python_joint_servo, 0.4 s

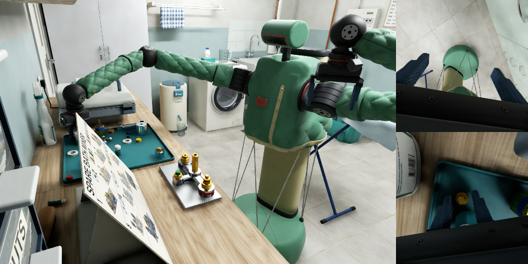R joints 111 48 -123 77 -88 81 -73, 917 -522 890, 4 -26 -96, -99 -15 0, 34. L joints 131 78 -90 136 -54 110 -85, 416 361 1157, -1 0 -100, 50 -86 0, 110. Torso joints 528. Base. Camera 1227 622 1384, -63 -66 -41, -73 68 2
right.servo_j([1.941, 0.839, -2.148, 1.343, -1.527, 1.414, -1.276])
right.gripper.move(0.034)
left.servo_j([2.281, 1.361, -1.567, 2.373, -0.939, 1.925, -1.486])
left.gripper.move(0.110)
torso.move(0.528)
base.move(0.000, 0.000, 0.000)

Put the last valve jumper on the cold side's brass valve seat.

right.gripper.move(0.000)
